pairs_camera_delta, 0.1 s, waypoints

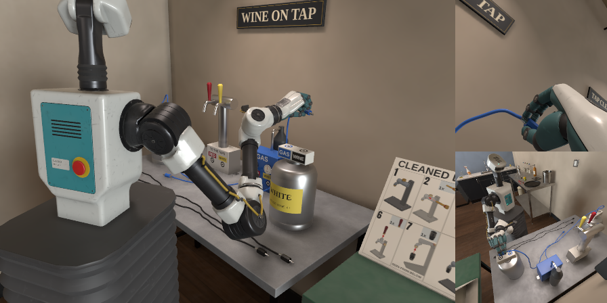R 264 -143 1136, 73 25 64, 44 -88 -16, 10, tips 15 34 124, 24 58 125, 6 61 125, -10 43 56, -22 42 51. Base. Camera 1363, 1 -95 -32

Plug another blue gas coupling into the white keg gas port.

position x=+1 y=+0 z=-3 rotation rx=+0.1 ry=+0.1 rz=+0.0 grip=-10 thumb thumb_x=+2 thumb_y=+12 thumb_z=-4 index index_x=-1 index_y=-6 index_z=-2 middle middle_x=+0 middle_y=-7 middle_z=-3 ring ring_x=+0 ring_y=+0 ring_z=+0 little little_x=+1 little_y=-1 little_z=+1 | base forward=+3 left=+8 turn_left=+1.7
